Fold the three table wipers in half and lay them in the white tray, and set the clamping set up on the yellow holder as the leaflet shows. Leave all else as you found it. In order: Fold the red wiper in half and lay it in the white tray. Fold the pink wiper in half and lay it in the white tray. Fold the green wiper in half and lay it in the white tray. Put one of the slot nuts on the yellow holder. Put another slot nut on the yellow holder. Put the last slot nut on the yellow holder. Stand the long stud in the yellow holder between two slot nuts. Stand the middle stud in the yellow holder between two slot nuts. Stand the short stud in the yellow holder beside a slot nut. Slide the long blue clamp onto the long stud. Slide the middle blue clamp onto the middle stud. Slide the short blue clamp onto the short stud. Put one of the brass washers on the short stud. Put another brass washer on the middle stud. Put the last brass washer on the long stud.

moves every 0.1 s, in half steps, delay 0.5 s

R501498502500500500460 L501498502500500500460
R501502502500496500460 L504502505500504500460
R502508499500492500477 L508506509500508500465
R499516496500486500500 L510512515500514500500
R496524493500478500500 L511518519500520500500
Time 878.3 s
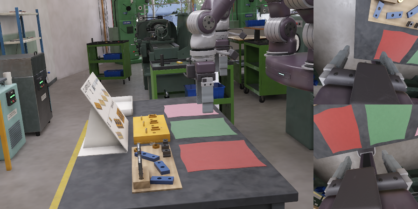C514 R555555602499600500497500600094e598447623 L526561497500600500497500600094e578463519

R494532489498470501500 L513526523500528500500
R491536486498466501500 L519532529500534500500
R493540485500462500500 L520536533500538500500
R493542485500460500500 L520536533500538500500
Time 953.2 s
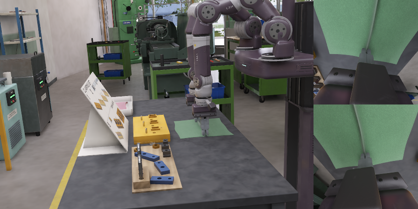C514 R537622665500600500400500495002e545496668 L539622615500600499600500505003e548496613

hold
hold
L503502500
R500504500
L503504500
R500502500
hold
hold
hold
R500504500 L503502500
hold
L503504500
R500502500
hold
hold
hold
R500504500
hold
hold
hold
L503502500
hold
hold
L503502500502500499497
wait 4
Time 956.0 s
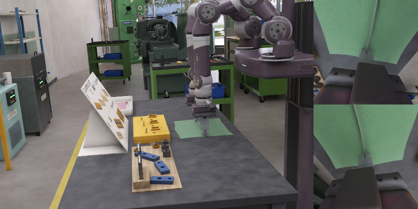C514 R537622665500600500400500495002e545496668 L539622615500600499600500505003e548496613

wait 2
R500496500 L503496500
R500488500 L503486500
R500476500 L503474500
R503464500500498500500 L503466500
R504456502 L504458499
R504450502 L504450499
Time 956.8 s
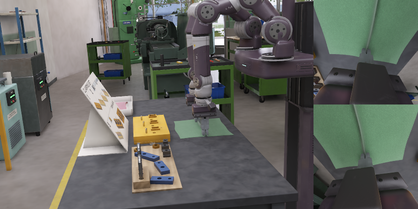C514 R537622665500600500400500495002e545496668 L539622615500600500600500505003e548496613

R501446502 L503446500
R500448500 L503448500500498500500
R500448500 L503448500
R503448500 L502448499500500500500
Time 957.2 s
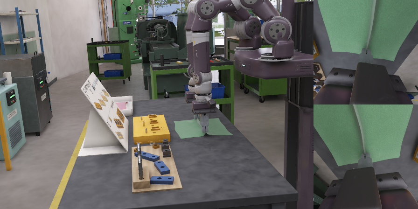C514 R536618665500600499400500495002e546491668 L540618615500600500600500505003e548491613

R501454502 L503454500
R503464500 L503462500
R504468499 L503468500
R503468503 L503470500
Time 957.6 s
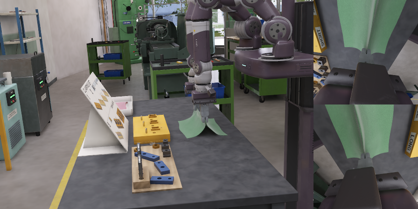C514 R536607665500600499400500494002e546480668 L540607615500600500600500506003e549480613

R501470504 L503472500498500501500
R499472506 L500474503
R499472508 L498470507
R494464515e521474519 L494462515500500497500e524472501
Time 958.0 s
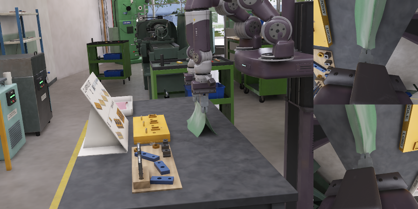C514 R536597665500600499400500495002e546470669 L540597615500600500600500506003e549470613

R487458521502498499500 L488458523
R487462531502498499500 L489452537
R482464538 L483456542
R478476542 L478478542
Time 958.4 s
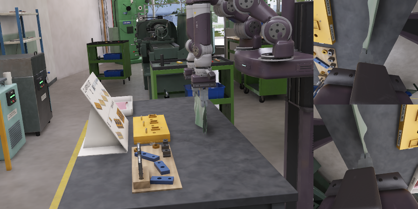C514 R536590665500600499400500494002e549465671 L539590615498600499600502506003e551464613

R473484543 L472484544
R473490546 L472488544500498500500
R476492546 L474490544
R474490544 L476490546
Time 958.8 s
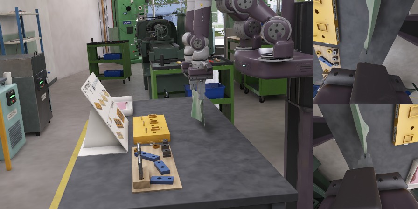C514 R533583669500600500400500494002e553459676 L537582620499600500600501506003e557458614

R478490542 L476492543
R479492538 L479494538
R483494530 L483494530
R487496521 L488494520
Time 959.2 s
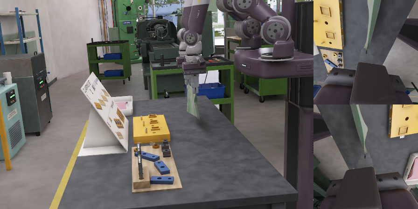C514 R527579679500600500400500494002e553457683 L532579629500600499600500507003e559458619

R493496514500498500500 L493496514
L498498507501500502500
hold
hold
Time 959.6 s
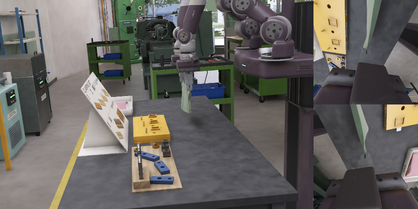C514 R522577688500600500400500494002e552457690 L526577638500600499600500507003e558460623

hold
hold
hold
B502496500
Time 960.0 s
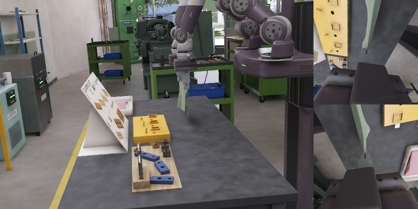C514 R520577692500600500400500493002e552457692 L524577642500600500600500507003e558461625

B507488500
R500500503 L501498502 B512478500
B517468500
B521459500
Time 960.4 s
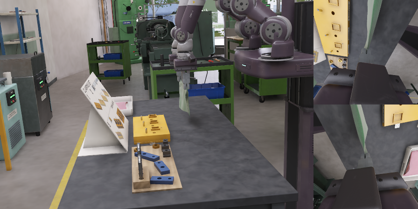C514 R520577691500600500400500493002e552457692 L524577642500600500600500507003e558461625

B525453500
B528447499
B531443499
B532440500
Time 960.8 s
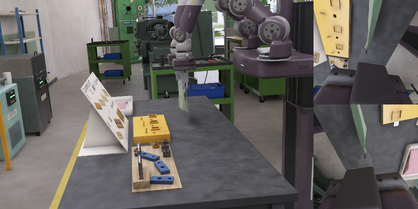C514 R518576695500600500400500493002e549457696 L522576645499600501600501507003e555461629

B533439500
B532440500
B531442499
B529446499
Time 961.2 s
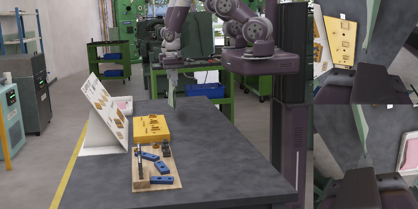C514 R506577715500600500400500493002e538457715 L510576665500600500600500507003e544461648

B526452500
B522459500
B518466500
B513475500
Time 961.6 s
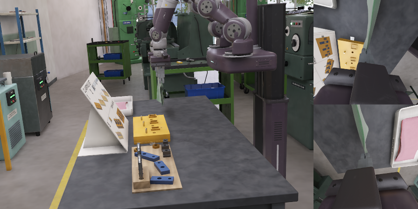C514 R491577740500600500400500493002e523457740 L495577690500600500600500507003e530461673

B508486500
hold
R505496493
hold
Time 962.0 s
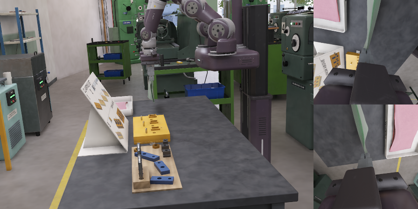C514 R479577761500600499400500493002e512457761 L483577711500600500600500506003e518460693

hold
hold
hold
hold
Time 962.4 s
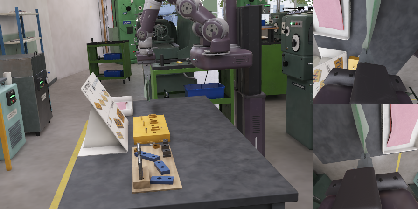C514 R475577768500600499400500493002e508457767 L479577718500600500600500506003e514460700

hold
hold
hold
hold
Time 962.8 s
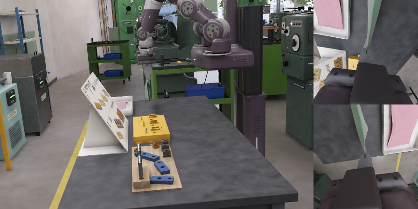C514 R476577767500600500400500493002e507457767 L480576717500600500600500506003e514461700

hold
hold
hold
hold
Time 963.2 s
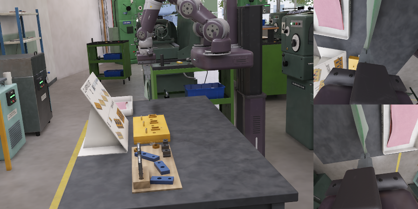C514 R476577767500600500400500493002e508457767 L480576717500600500600500506003e514461700

hold
hold
hold
hold
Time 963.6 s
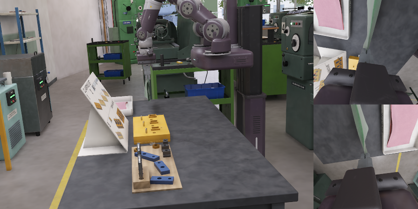C514 R475577767500600500400500493002e508457767 L480577717500600500600500506003e514461700

hold
R502498499 L502498499
R494498499 L494498499
R486498501 L486500501
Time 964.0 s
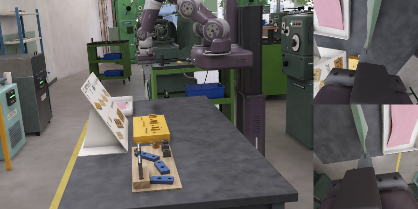C514 R476577767500600500400500493002e508457767 L480576717500600500600500506003e514461700

R474498503 L474500503
R466500502 L464500504
R454500504500500503500 L456498503500500503500
R447498505501500507500 L446498503501500507500
R444498505499500511500 L441500504499500511500
